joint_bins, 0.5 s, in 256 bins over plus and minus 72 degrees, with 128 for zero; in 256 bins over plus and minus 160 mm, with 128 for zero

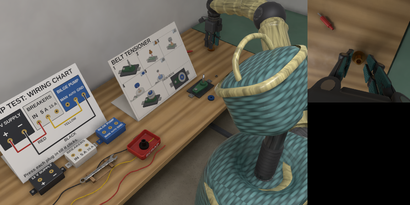R joints 120 38 7 50 -27 -67 -23, 866 -716 891, 0 0 -100, 5 -100 0, 40. Torso joints 556. Base. Camera -140 439 1874, 59 -43 -69, -63 -78 -6

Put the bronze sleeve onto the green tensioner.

126 129 131 128 125 128 129 91 128 128 128 128
